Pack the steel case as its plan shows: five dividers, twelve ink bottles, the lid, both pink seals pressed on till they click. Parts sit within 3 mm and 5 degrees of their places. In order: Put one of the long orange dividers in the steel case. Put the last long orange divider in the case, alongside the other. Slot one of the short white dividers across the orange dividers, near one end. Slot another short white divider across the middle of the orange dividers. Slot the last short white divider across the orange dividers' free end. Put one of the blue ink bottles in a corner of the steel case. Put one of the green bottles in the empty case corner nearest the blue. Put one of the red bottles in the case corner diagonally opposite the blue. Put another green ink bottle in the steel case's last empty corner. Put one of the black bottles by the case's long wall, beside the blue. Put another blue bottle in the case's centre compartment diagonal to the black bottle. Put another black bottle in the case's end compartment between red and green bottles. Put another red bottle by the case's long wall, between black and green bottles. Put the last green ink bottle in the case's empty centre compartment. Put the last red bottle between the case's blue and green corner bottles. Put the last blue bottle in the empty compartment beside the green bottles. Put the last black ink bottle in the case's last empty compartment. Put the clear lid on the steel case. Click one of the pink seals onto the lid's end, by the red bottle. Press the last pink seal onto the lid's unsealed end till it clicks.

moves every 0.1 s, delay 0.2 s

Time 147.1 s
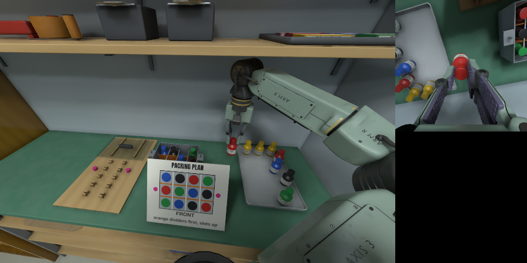C536 R534586355501600499405501532023e578546280

R443500512500482501500
R443500510501483500500e472496533
R445500509501484500500e471497531
R452500507500486500500e472498527
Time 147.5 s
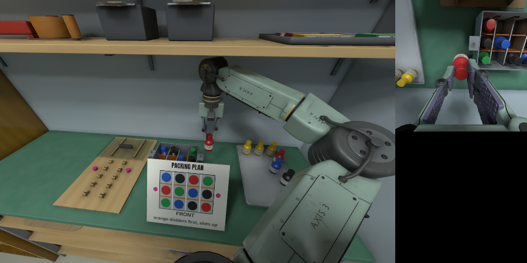C536 R510586361500600499400500506023e568546296

R459501507500487501500e475500523
R471501505500491501500
R482501503500494500500
R492500501
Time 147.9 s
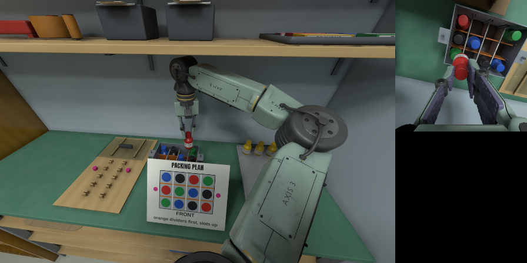C536 R489586365501600500401500484023e556545308

hold
R500500500501500501500
R500500500
R500500500500500500500
